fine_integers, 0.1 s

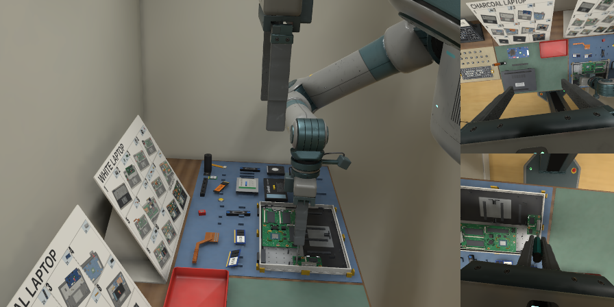R 372 -124 93, 0 0 -100, 11 99 0, 19. L 486 194 513, 0 0 -100, 0 -100 0, 128. Base. Camera 550 908 736, -1 -92 -39, -100 -1 3
37236,-12415,9314,-1720,-31350,20,1881,48579,19423,51266,31403,27,-31,12800,0,0,0

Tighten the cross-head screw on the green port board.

37262,-12450,9243,197,-31387,26,49,48589,19397,51274,31408,26,-35,12800,0,18,4
